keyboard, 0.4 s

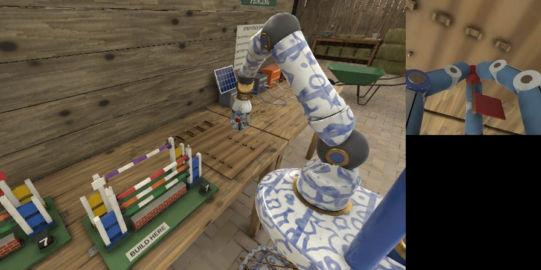R 183 473 843, -1 100 1, -65 -1 76, 10, tips 0 -13 147, 10 6 146, -12 8 147. Base. Camera 1407, 0 53 85, 100 0 0

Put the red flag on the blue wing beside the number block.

> a51 r38 s56 e17 x10
